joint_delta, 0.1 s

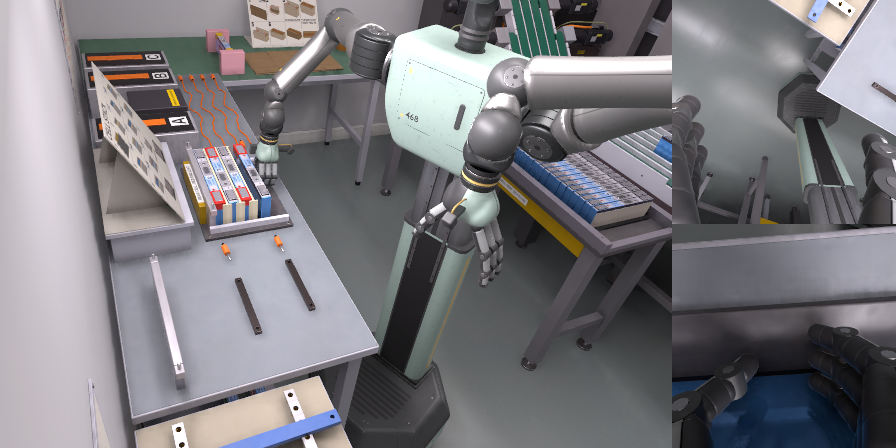R joints 96 130 -141 106 -37 -15 -6, 102 -592 40, 13 -6 -99, 41 91 0, 41, tips 0 -31 145, 23 28 147, 0 28 146, -23 28 146. L joints 151 44 -131 125 -72 37 -109, 422 246 467, 0 0 -100, 0 -100 0, 126, tips 0 76 145, 23 -74 147, 0 -74 147, -23 -74 147. Torso joints 925. Base. Camera 1116 484 1039, -64 -46 -62, -66 74 12

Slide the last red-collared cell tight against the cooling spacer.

R531494504487472495504500t500500500i500500500m500500500r500500500 L498499500500501499500500 T501 B500500500
